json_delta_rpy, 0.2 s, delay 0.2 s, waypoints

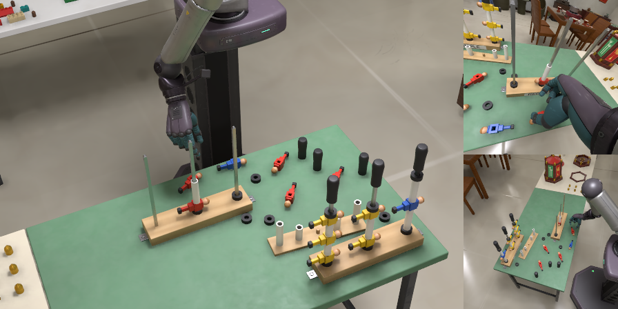R 386 -236 144, 18 30 -94, 86 -51 1, 26, tips 15 18 124, 15 76 125, 6 44 74, -10 40 66, -22 40 59. Base. Camera 1781 -709 1464, -68 28 -68, 41 91 -4

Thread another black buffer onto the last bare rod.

{"arm": {"position": {"x": 27.2, "y": 108.5, "z": -70.0}, "rotation": {"roll": 2.0, "pitch": -1.0, "yaw": 0.5}, "thumb": {"thumb_x": 0.1, "thumb_y": -0.2, "thumb_z": 0.0}, "index": {"index_x": -0.1, "index_y": 0.0, "index_z": 0.0}, "middle": {"middle_x": -0.1, "middle_y": 0.0, "middle_z": 0.1}, "ring": {"ring_x": 0.0, "ring_y": 0.0, "ring_z": -0.4}, "little": {"little_x": 0.1, "little_y": 0.0, "little_z": 0.1}}, "base": {"forward": -0.2, "left": 0.4, "turn_left": 0.0}}
